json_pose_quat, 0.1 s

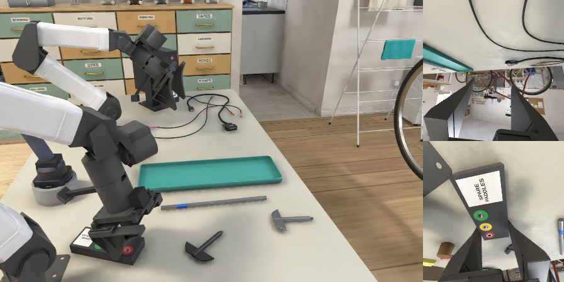R 191 -201 19, 28 -10 -96, 29 96 -1, 54. L 292 314 119, 76 -19 -63, 34 93 13, 75. Camera 334 -670 477, 6 89 -46, 100 -7 0
{"right": {"position": [0.191, -0.201, 0.019], "rotation": [0.147, 0.145, 0.978, -0.029], "gripper": 0.054}, "left": {"position": [0.292, 0.314, 0.119], "rotation": [0.432, 0.186, 0.882, -0.019], "gripper": 0.075}}

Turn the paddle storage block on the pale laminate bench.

{"right": {"position": [0.197, -0.197, 0.033], "rotation": [0.149, 0.099, 0.984, -0.021], "gripper": 0.044}, "left": {"position": [0.292, 0.313, 0.119]}}
